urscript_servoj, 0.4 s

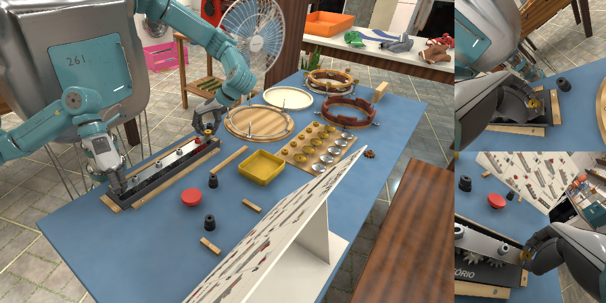R joints 5 14 -44 131 -24 -103 57, 341 -123 58, 0 0 -100, 94 -34 0, 16, tips 15 30 124, 25 61 125, 7 62 125. L joints 47 43 -57 96 92 -101 -104, 346 218 57, 0 0 -100, 87 49 0, 16, tips 15 -31 124, 24 -62 125, 6 -63 125. Torso joints 356. Base. Camera 883 -347 560, -50 62 -60, 77 63 1
servoj([0.0894, 0.2496, -0.7700, 2.2815, -0.4190, -1.8042, 0.9942]) # right
rq_move(212) # right
set_thumb([0.015, 0.030, 0.124]) # right
set_index([0.025, 0.061, 0.125]) # right
set_middle([0.007, 0.062, 0.125]) # right
servoj([0.8211, 0.7442, -0.9903, 1.6710, 1.6064, -1.7548, -1.8231]) # left
rq_move(211) # left
set_thumb([0.015, -0.031, 0.124]) # left
set_index([0.024, -0.062, 0.125]) # left
set_middle([0.006, -0.063, 0.125]) # left
set_torso([0.356])
set_base([0.000, 0.000, 0.0000])

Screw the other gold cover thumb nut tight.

servoj([0.0929, 0.3526, -0.7615, 2.3251, -0.2735, -1.6904, 0.8920]) # right
rq_move(205) # right
set_thumb([0.015, 0.028, 0.124]) # right
set_index([0.025, 0.062, 0.125]) # right
set_middle([0.006, 0.063, 0.125]) # right
servoj([0.7617, 0.7962, -0.9315, 1.7157, 1.6246, -1.6506, -1.6795]) # left
rq_move(204) # left
set_thumb([0.015, -0.030, 0.124]) # left
set_index([0.024, -0.063, 0.125]) # left
set_middle([0.006, -0.064, 0.125]) # left
set_base([0.000, 0.000, 0.0002])
